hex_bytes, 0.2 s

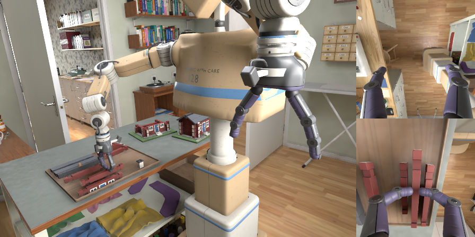R -340 529 974, 0 100 0, 70 0 -71, 10, tips 0 -13 130, 0 13 130. L 156 176 409, 0 100 0, -71 0 71, 126, tips 0 75 146, 0 -74 147. Base. Camera 575, -2 30 95, 100 5 0

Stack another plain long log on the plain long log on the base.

8AA78F7027F27FF80EFFF8008008008008008008017FA802800800800000800800800800800800800800800
